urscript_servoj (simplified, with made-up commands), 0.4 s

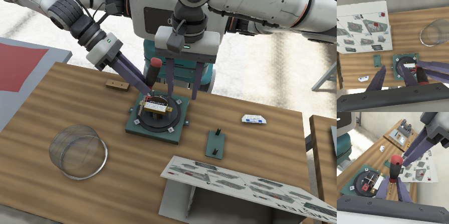R joints 123 56 -100 123 -53 48 131, 384 -33 1121, 14 73 -67, 90 18 40, 26. L joints 125 24 -87 96 -62 102 77, 400 75 1149, 11 2 -99, 3 -100 -2, 51. Torso joints 338. Base. Camera 747 111 1586, -53 -11 -84, -22 97 1
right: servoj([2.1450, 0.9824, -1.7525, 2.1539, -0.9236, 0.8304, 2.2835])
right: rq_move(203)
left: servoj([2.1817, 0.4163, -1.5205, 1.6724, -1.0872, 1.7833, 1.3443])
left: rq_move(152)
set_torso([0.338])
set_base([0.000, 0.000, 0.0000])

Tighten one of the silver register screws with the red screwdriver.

right: servoj([2.1142, 1.1055, -1.7330, 2.2820, -0.7222, 0.7093, 2.5155])
right: rq_move(255)
left: servoj([2.2085, 0.1792, -1.5174, 1.3945, -0.9907, 1.8218, 1.2960])
set_base([0.000, 0.000, 0.0001])
